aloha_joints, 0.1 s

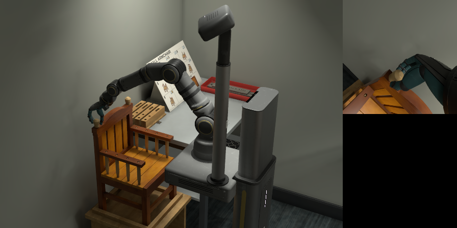R joints -6 31 -1 90 0 22 0, 607 64 522, -1 -1 -100, 100 10 -1, 30, tips 12 18 105, 18 60 105, 3 60 105. Torso joints 569. Base. Camera -811 1866 1782, 43 -77 -47, -87 -49 0
[-0.113, 0.549, -0.023, 1.576, 0.008, 0.382, -0.008, 0.37, 0.012, 0.018, 0.105, 0.018, 0.060, 0.105, 0.003, 0.060, 0.105, 0.569, 0.000, 0.000, 0.000]

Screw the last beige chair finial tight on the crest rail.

[0.362, 0.686, 0.492, 1.432, 0.150, 0.570, -0.784, 0.37, 0.012, 0.017, 0.105, 0.018, 0.059, 0.105, 0.003, 0.061, 0.105, 0.569, 0.000, 0.000, 0.000]
